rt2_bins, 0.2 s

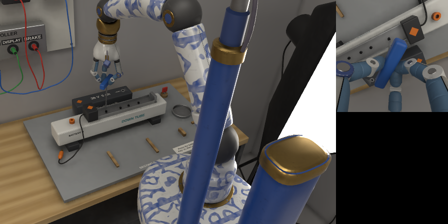R 538 111 1066, 0 3 -100, 80 60 2, 9, tips 0 -18 145, 6 8 142, -3 8 141. Base. Camera -475 548 1797, 65 -46 -61, -50 -86 11

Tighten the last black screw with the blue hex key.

0 127 129 130 128 128 220 191 128 128 128 128 128 128 128 128 128 128 128 128
